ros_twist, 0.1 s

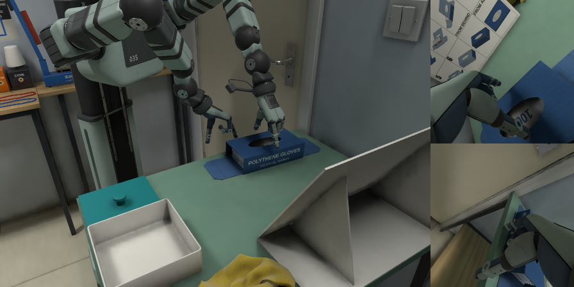R 400 36 32, 15 -10 -98, 64 77 2, 56, tips 13 -8 104, 13 86 105, 5 36 63, -8 34 56. L 561 18 88, -13 9 -99, -87 46 16, 61, tips 13 10 103, 13 -89 104, 5 -37 63, -8 -33 56. Base. Camera 895 -732 516, -49 72 -48, 84 55 -4

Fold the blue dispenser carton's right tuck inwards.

right_twist: {linear: {x: -0.009, y: -0.059, z: 0.003}, angular: {x: 0.13, y: 0.02, z: 0.00}}
right_gripper: {position: 0.043}
right_thumb: {thumb_x: -0.009, thumb_y: 0.033, thumb_z: -0.043}
right_index: {index_x: -0.010, index_y: -0.029, index_z: -0.042}
right_middle: {middle_x: 0.000, middle_y: 0.000, middle_z: 0.000}
right_ring: {ring_x: 0.000, ring_y: 0.000, ring_z: 0.000}
left_twist: {linear: {x: 0.001, y: 0.044, z: -0.005}, angular: {x: -0.02, y: 0.02, z: 0.49}}
left_gripper: {position: 0.061}
left_thumb: {thumb_x: 0.000, thumb_y: 0.000, thumb_z: 0.000}
left_index: {index_x: 0.000, index_y: 0.000, index_z: 0.000}
left_middle: {middle_x: 0.000, middle_y: 0.000, middle_z: 0.000}
left_ring: {ring_x: 0.000, ring_y: 0.000, ring_z: 0.000}
cmd_vel: {linear: {x: 0.000, y: 0.000}, angular: {z: 0.00}}
